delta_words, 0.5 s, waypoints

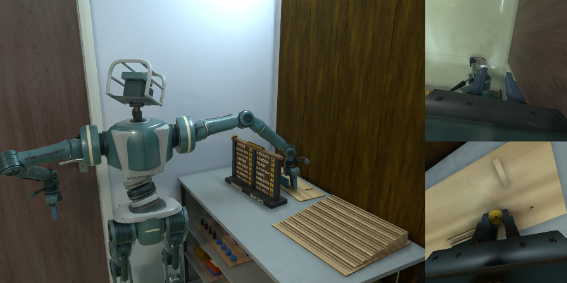R 431 891 1867, 18 98 3, 19 0 -98, 27. L -773 911 1616, -1 100 0, -32 -1 95, 36. Base. Camera 918, 0 32 95, 100 1 0

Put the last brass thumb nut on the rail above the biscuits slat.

R left 14 up 172 near 33 ccw 23 close 26 L right 0 B500500500
